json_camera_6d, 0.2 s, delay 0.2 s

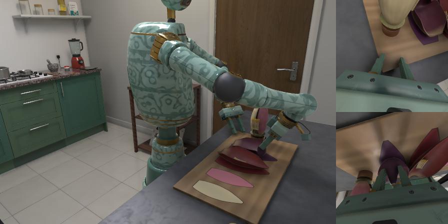R 383 126 927, -36 72 59, -61 30 -74, 34. L 346 92 1150, 29 91 -31, -91 17 -38, 40. Base. Camera 512, -4 -94 -34
{"right": {"position": [0.383, 0.126, 0.927], "rotation": [0.709, 0.622, -0.334, -0.608, 0.298, -0.736], "gripper": 0.034}, "left": {"position": [0.346, 0.092, 1.150], "rotation": [0.290, -0.390, -0.874, -0.911, 0.168, -0.377], "gripper": 0.040}, "base": [0.000, 0.000, 0.000]}

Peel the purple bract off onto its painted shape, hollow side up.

{"right": {"position": [0.376, 0.125, 0.931], "rotation": [0.708, 0.622, -0.334, -0.608, 0.298, -0.736], "gripper": 0.031}, "left": {"position": [0.346, 0.096, 1.151], "rotation": [0.297, -0.383, -0.875, -0.911, 0.162, -0.380], "gripper": 0.040}, "base": [0.000, 0.000, 0.000]}
